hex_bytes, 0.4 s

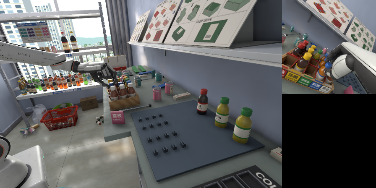R -201 245 775, 46 88 11, 86 -47 18, 21, tips 20 44 176, 33 85 178, 9 87 178, -15 61 80, -31 60 72. Base. Camera 1219, -3 39 92, 100 8 0

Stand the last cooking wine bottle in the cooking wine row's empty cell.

7FE7CF8687F58037FFF4A80374F83180D835810802851819800800800800800800800800800
